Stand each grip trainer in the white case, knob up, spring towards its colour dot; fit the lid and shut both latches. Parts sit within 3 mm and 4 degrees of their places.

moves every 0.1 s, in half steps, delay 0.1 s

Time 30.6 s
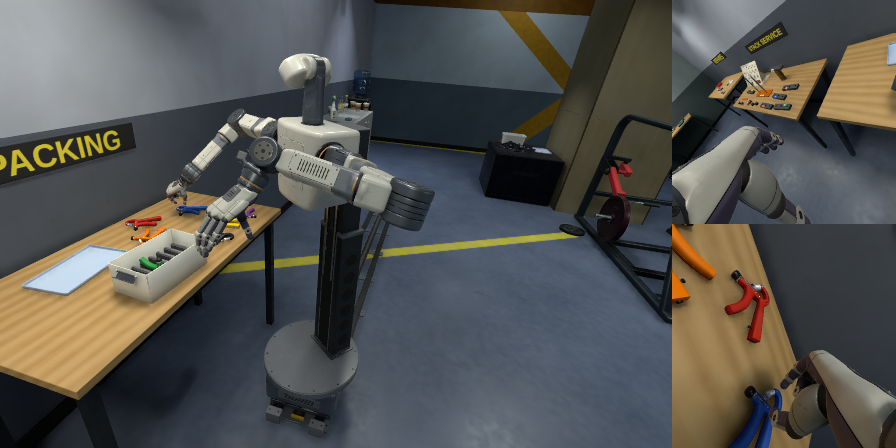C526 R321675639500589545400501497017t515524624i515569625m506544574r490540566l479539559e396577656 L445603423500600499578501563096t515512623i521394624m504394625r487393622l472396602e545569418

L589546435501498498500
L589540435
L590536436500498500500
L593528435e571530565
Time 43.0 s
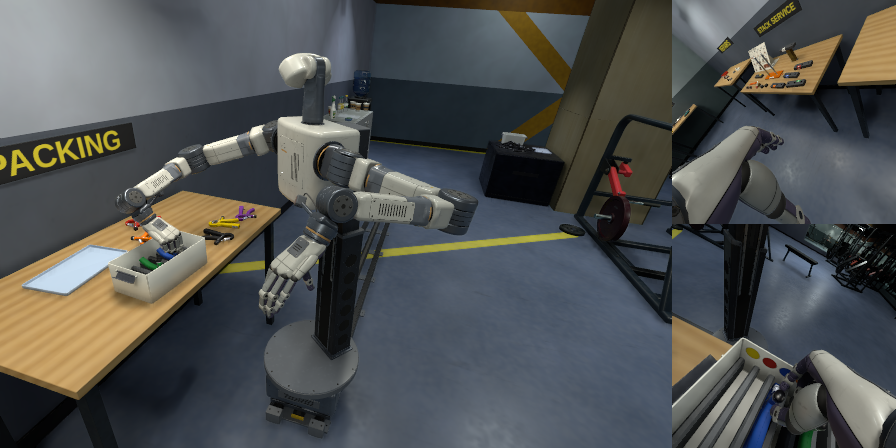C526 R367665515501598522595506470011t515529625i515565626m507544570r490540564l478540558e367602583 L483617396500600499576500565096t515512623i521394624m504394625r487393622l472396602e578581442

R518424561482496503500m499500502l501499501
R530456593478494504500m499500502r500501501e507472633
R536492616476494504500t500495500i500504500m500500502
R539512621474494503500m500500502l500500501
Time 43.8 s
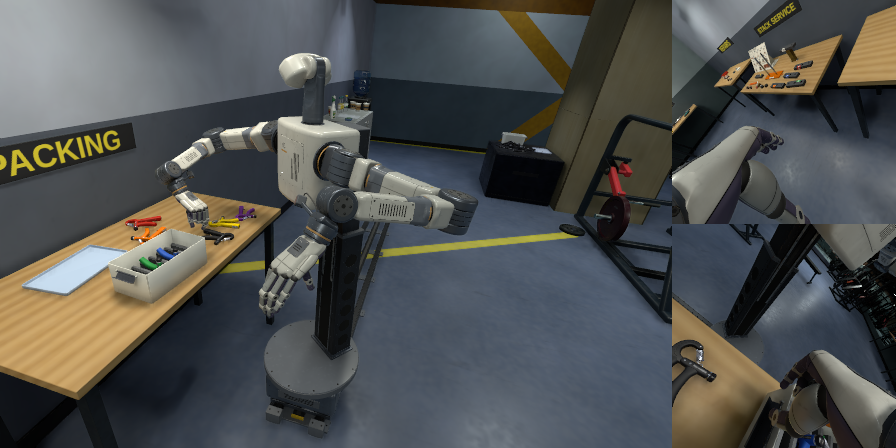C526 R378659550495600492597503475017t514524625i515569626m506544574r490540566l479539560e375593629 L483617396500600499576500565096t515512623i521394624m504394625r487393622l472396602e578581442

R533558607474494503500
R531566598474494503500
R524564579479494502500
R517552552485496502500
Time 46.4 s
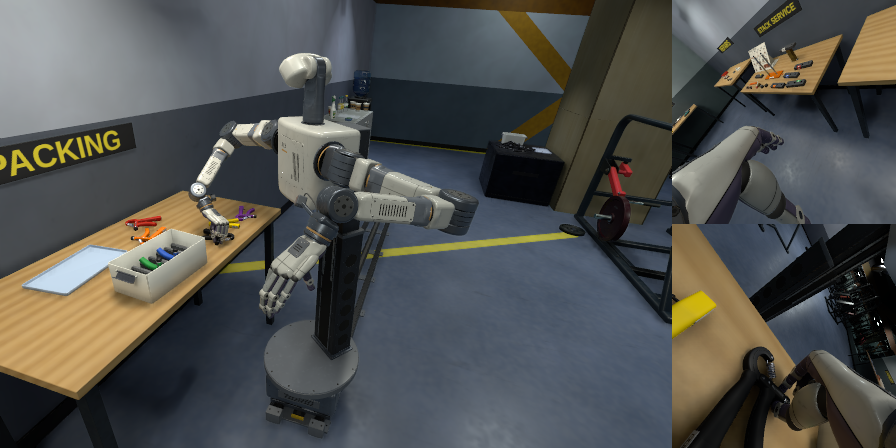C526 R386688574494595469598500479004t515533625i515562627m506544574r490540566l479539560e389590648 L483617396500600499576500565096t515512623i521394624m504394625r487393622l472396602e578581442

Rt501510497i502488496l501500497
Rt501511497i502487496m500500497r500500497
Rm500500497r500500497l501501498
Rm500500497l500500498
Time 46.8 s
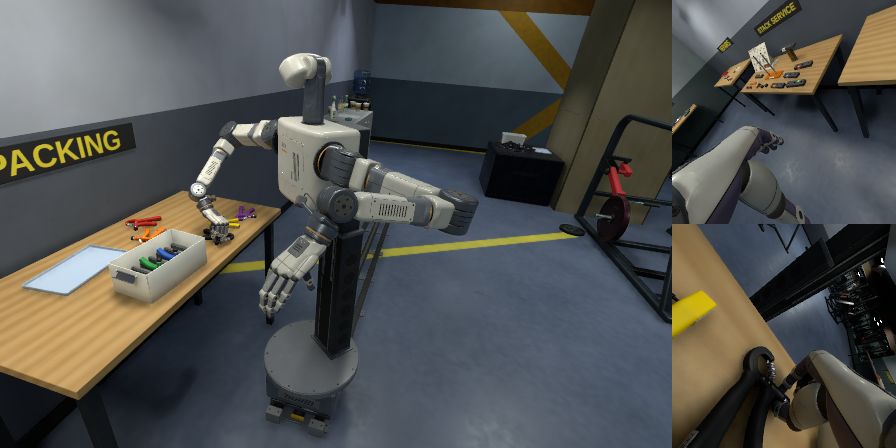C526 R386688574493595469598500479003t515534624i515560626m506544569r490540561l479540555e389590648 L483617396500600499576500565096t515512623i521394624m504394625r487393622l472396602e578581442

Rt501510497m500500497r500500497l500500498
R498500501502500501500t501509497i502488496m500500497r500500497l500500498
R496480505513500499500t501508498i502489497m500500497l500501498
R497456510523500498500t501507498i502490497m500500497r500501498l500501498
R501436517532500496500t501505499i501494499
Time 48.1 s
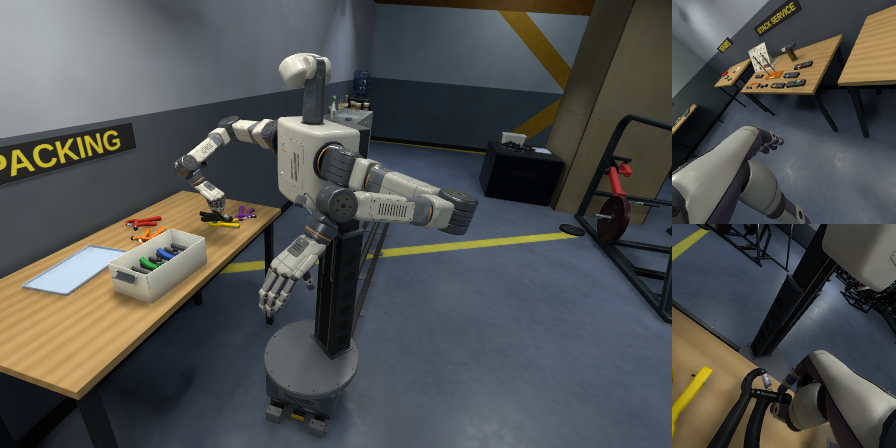C526 R386654578499600510598503479005t516532625i516559626m506544567r490542560l478541554e388584648 L483616396500600499576500565096t515512623i521394624m504394625r487393622l472396602e578581442

R470438407486504504500e461514454
R466452397486504504500
R464460392484504506500
R465468388484504506500
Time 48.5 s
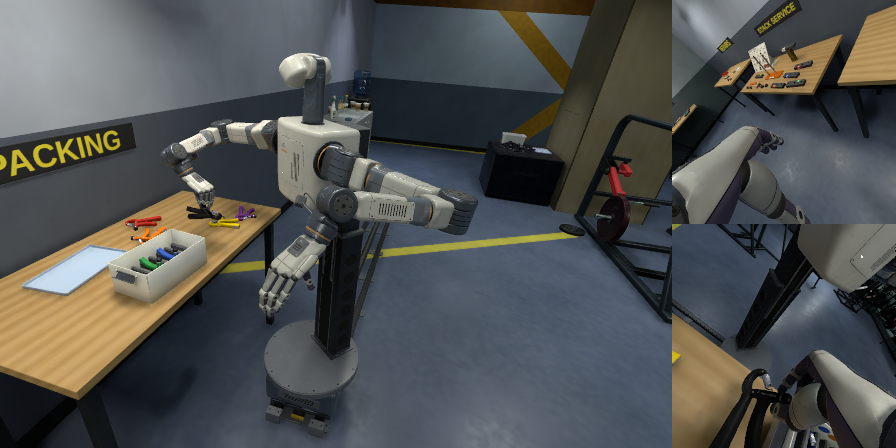C526 R379642557496600499597504476005t516532625i516559626m506544567r490542560l478541554e379587636 L483617396500600499576500565096t515512623i521394624m504394625r487393622l472396602e578581442

R465474388484504506500
R465482388486504506500
R463484388485504508500
R463488386485502508500e466514412
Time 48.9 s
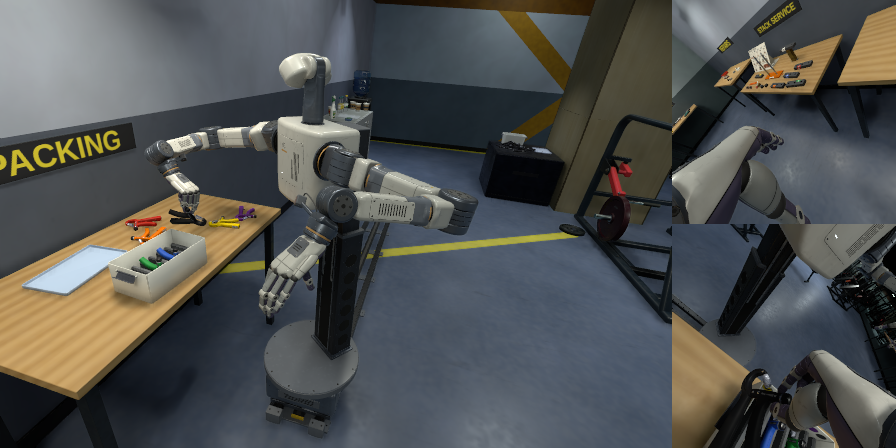C526 R373638538493599491596504473005t516532625i516559626m506544567r490542560l478541554e372590625 L483617396500600499576500565096t515512623i521394624m504394625r487393622l472396602e578581442

R463492386483502508500e472508415
R463496386483504508500
R463498386483504508500
R463500386485504508500
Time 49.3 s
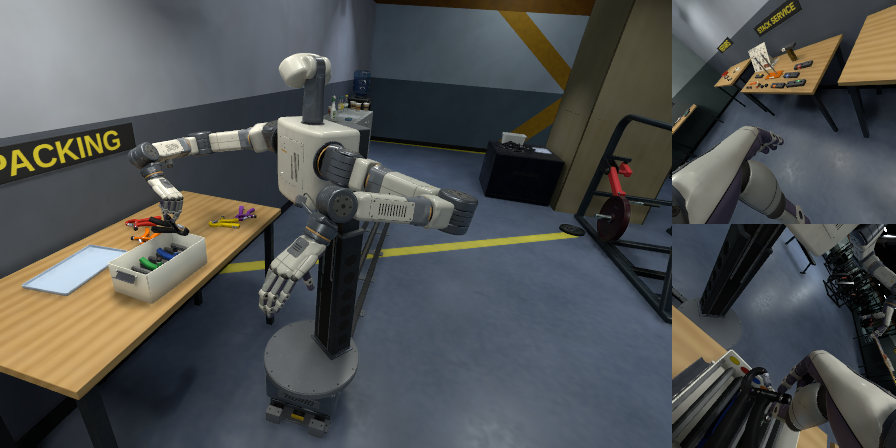C526 R365636515488597481595506471005t516532625i516559626m506544567r490542560l478541554e367593608 L483617396500600499576500565096t515512623i521394624m504394625r487393622l472396602e578581442

R463504388485504508500
R462508390485504508500
R465512395486502506500t500508498i500495499m500500501l501499501
R472514415488502507500e501502428
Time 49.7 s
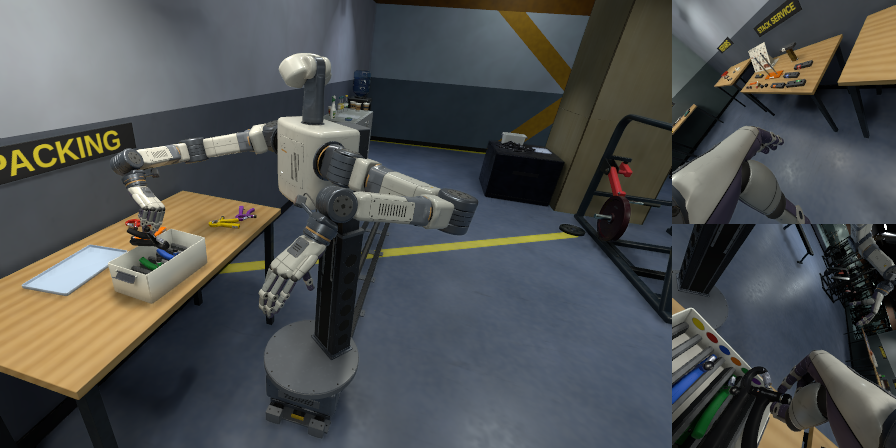C526 R358637493483595472594507468005t516532625i516559626m506544567r490542560l478541554e365595590 L483617396500600499576500565096t515512623i521394624m504394625r487393622l472396602e578581442

R481512441
R490508470495502505500
hold
hold
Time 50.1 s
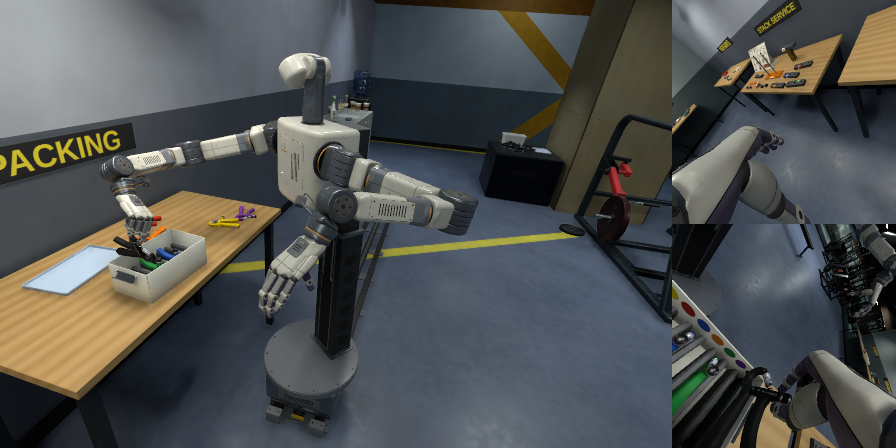C526 R355639482480592467594508467004t516533625i515560626m507544568r490542560l479540555e366596579 L483617396500600499576500565096t515512623i521394624m504394625r487393622l472396602e578581442

hold
hold
R499498498514500496500t499506498
R497498495527500491500m500499501r500500501
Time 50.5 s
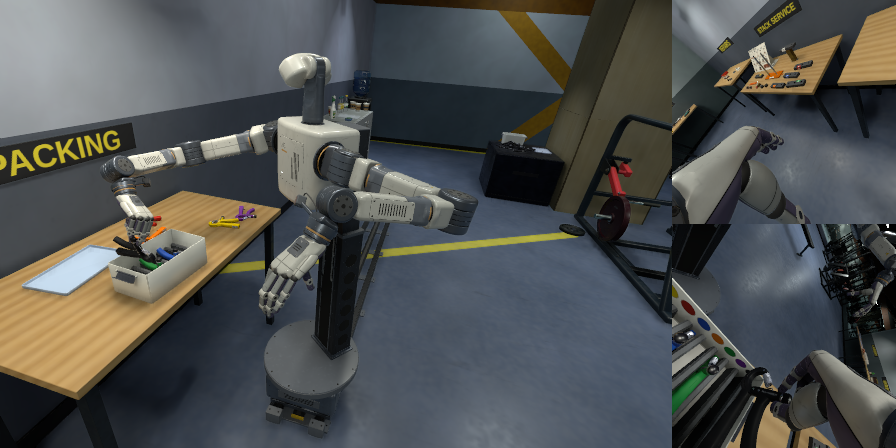C526 R355639482480593468594508466004t516533625i515560626m507544568r490542560l479540555e366596579 L483617396500600499576500565096t515512623i521394624m504394625r487393622l472396602e578581442

R498496491537500487500t499505499i501495499r500499501l500500501
R498498491539500486500m500500502r500499502
R498496491540500484500t499505499
R498498491539500486500l501500501
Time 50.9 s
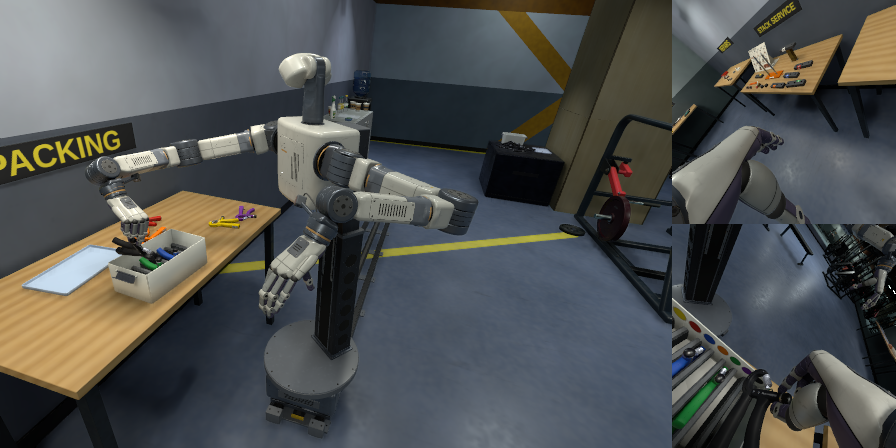C526 R355639481489599491595508469004t516532625i516560626m507544569r490541562l478540556e367592566 L483617396500600499576500565096t515512623i521394624m504394625r487393622l472396602e578581442

R498498493537500487500t500505499m500500501r500500501
R500498494532500490500
R499498498520502495500l500500501
Ri500496499
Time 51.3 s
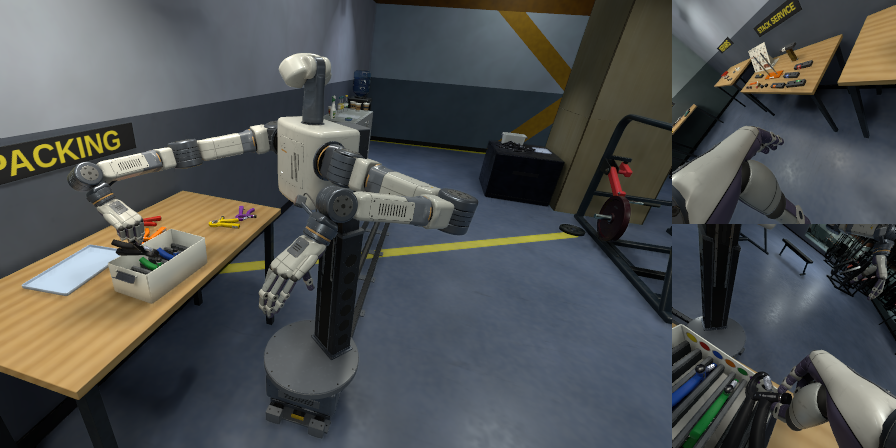C526 R355639481497599514595507470005t515532625i516560626m507544571r490541563l479540557e375586545 L483617396500600499576500565096t515512623i521394624m504394625r487393622l472396602e578581442

R499500502502500501500m500500501
R499500502
hold
hold
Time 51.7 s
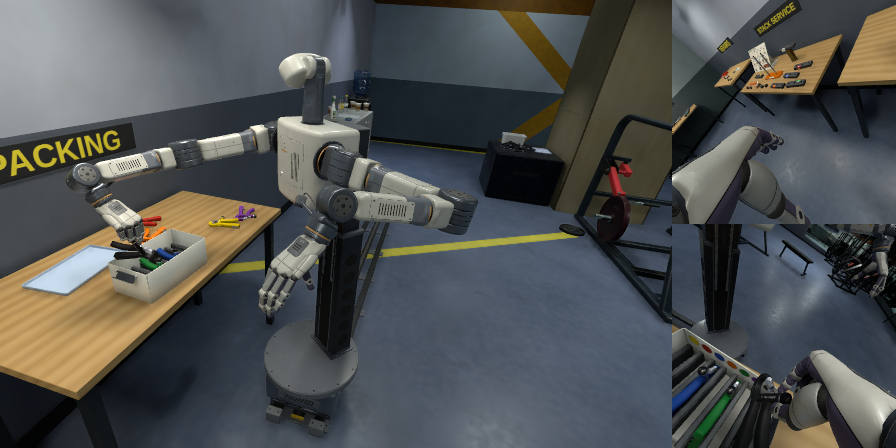C526 R354639481497599515595507470005t515532625i515560626m507544571r490541563l478540557e376586544 L483616397500600499576500565096t515512623i521394624m504394625r487393622l472396602e578581442

hold
hold
R499486502488506505500t501507498i501495499
R501470504477514508500t501511497i501492498m500500498r500500499l501500499
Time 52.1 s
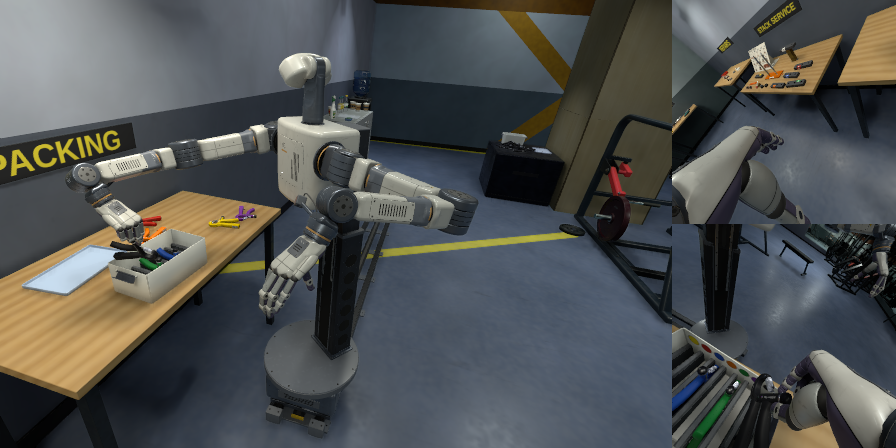C526 R355639481497599515595507470005t515532625i515560626m507544571r490541563l478540557e376586544 L483617396500600499576500565096t515512623i521394624m504394625r487393622l472396602e578581442

R500460508468518512500i501491497m500500497r500500497l501501498
R504462509465518513500t501510497m500500497e461506612
R504488509465518515500t501509497m500500497r500500497l500500498e471516604
R506518508467518516500m500500497r500501498l500500498e481528597
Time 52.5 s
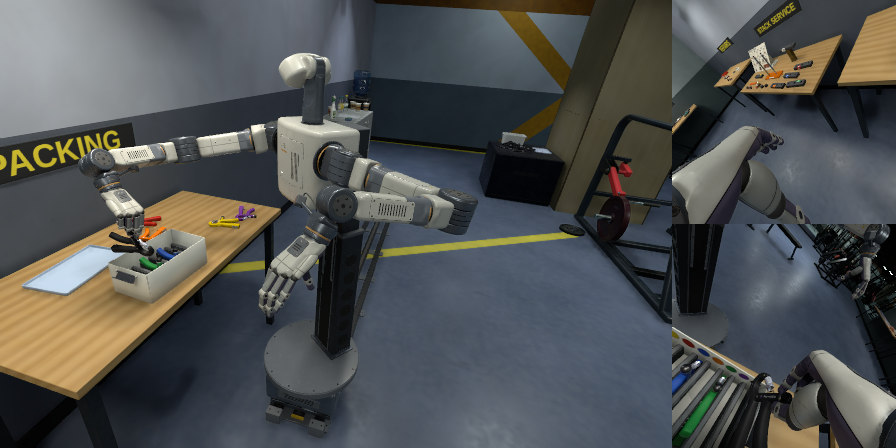C526 R354632481489599495590508458004t515533625i515560626m507544569r490541560l479541555e367588562 L483616397500600499576500565096t515512623i521394624m504394625r487393622l472396602e578581442

R507538506469518514500
R507536506472516513500m500500498r500501498l500501498
R503522505481510509500i501492498
R501508502r500501499
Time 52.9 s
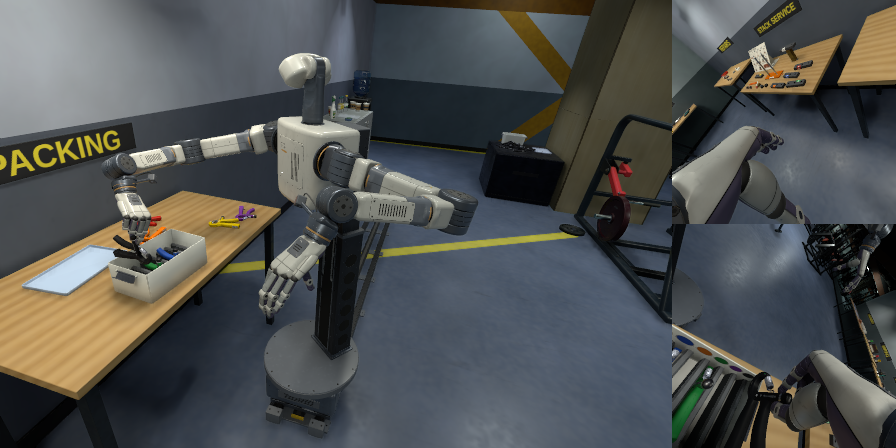C526 R355638482479595477584506446004t516533625i516559626m507544566r490542558l478541553e365594579 L483617396500600499576500565096t515512623i521394624m504394625r487393622l472396602e578581442

hold
hold
hold
R504508501490492506500
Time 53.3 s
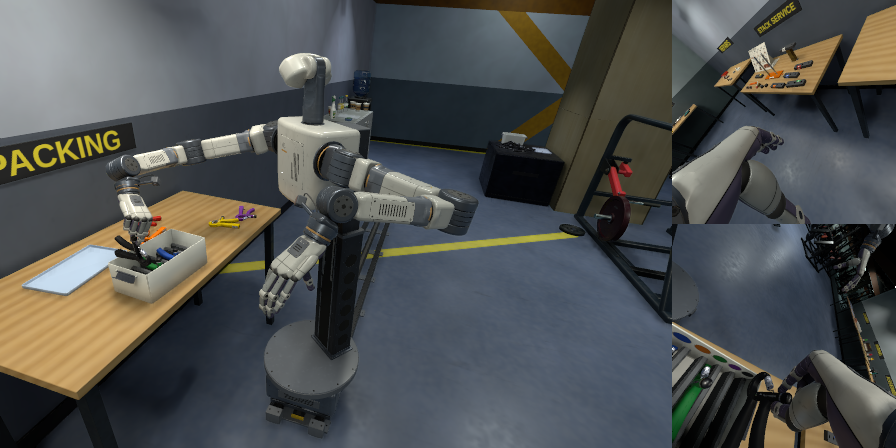C526 R355639482477594476584506446004t516533625i515560626m507544565r490542558l478541552e365595582 L483617396500600499576500565096t515512623i521394624m504394625r487393622l472396602e578581442

R505520504480486511500
R505542504483488510500
R501556502
R500566500498498501500
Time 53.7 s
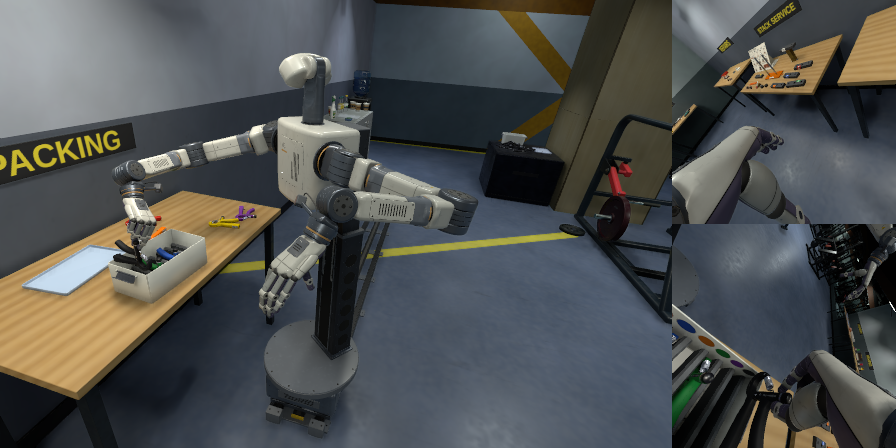C526 R356644482475590465587506451004t516533625i515560626m507544565r490542558l478541552e366599586 L483616397500600499576500565096t515512623i521394624m504394625r487393622l472396602e578581442

R498566499
R500560500
R500550500e505516495
R502546501
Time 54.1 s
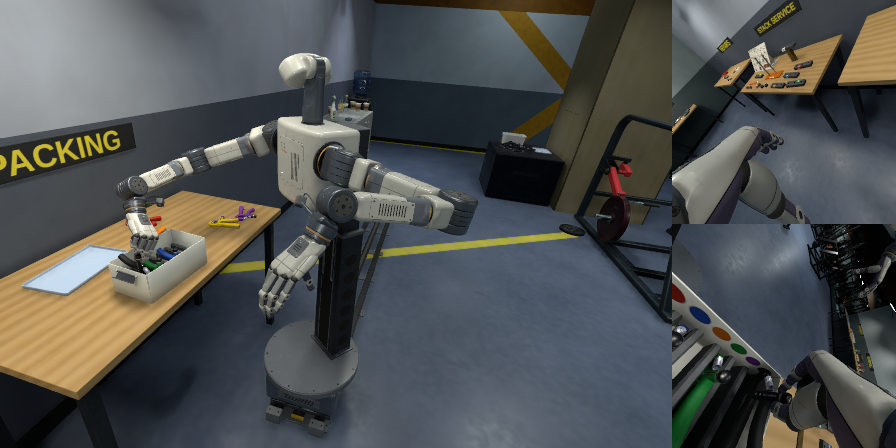C526 R356657482475590465587505451004t516533625i515560626m507544565r490542558l478541552e368606585 L483617396500600499576500565096t515512623i521394624m504394625r487393622l472396602e578581442

R500548500
R502548501
R500544500
R500532500
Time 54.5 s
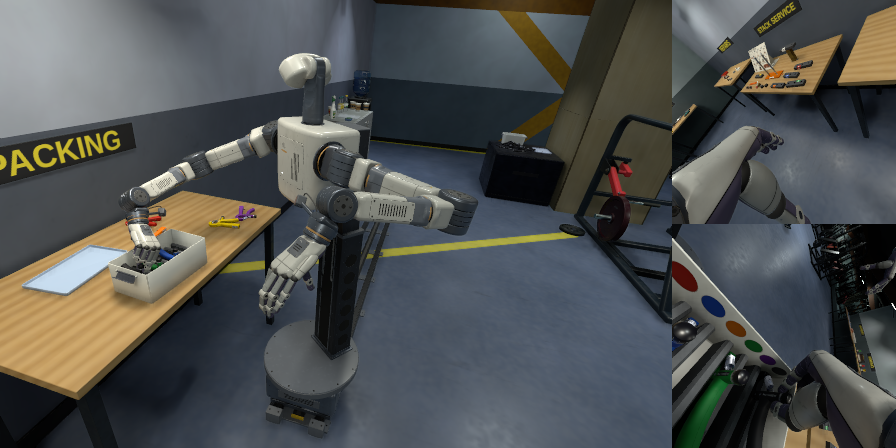C526 R356665482475590465587505451004t516533625i515560626m507544565r490542558l478541552e369609584 L483617396500600499576500565096t515512623i521394624m504394625r487393622l472396602e578581442

R500524500
hold
hold
R501504502502500501500
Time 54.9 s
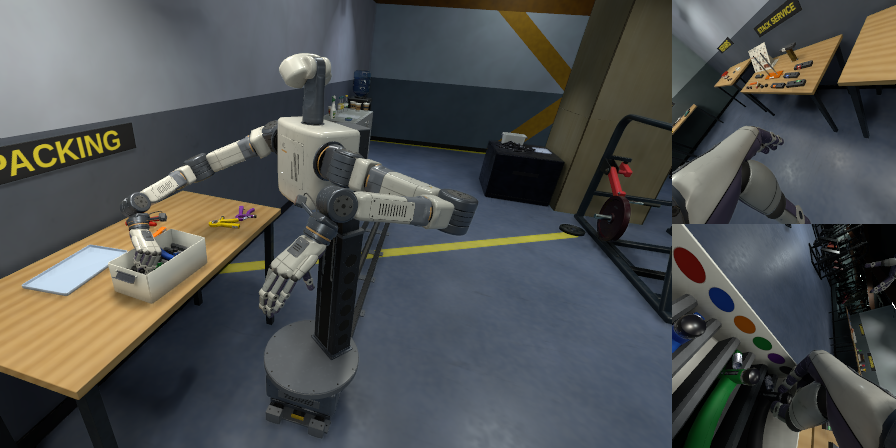C526 R356669482474590464587505451004t516533625i515560626m507544565r490542558l478541552e371611584 L483616396500600499576500565096t515512623i521394624m504394625r487393622l472396602e578581442

hold
R500502500
hold
R498504501
R498504501t500504499i501496499
Rt500499500i500499500
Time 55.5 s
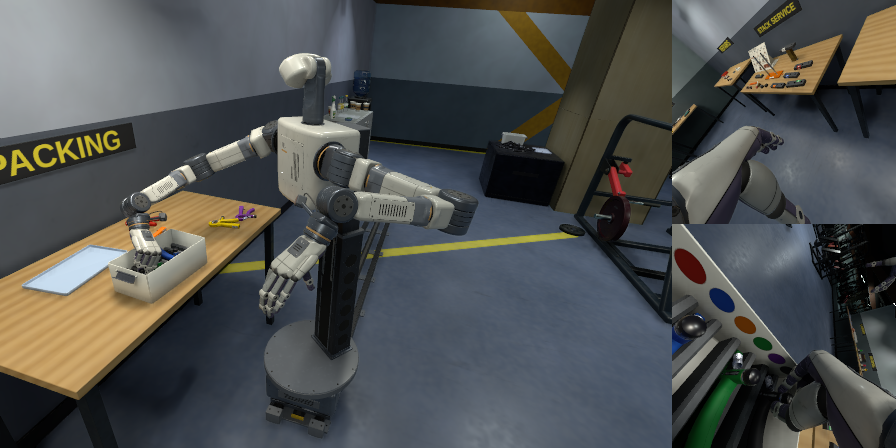C526 R356669482474590465587506451004t516533625i515560626m507544565r490542558l478541552e371611584 L483617396500600499576500565096t515512623i521394624m504394625r487393622l472396602e578581442

Rt500498500i500502500
Rt500496500i499504500
Rt500494500i499507499m500500502r500500502l500500502
Rt500497500i500505499m500498504r500500503l500500503
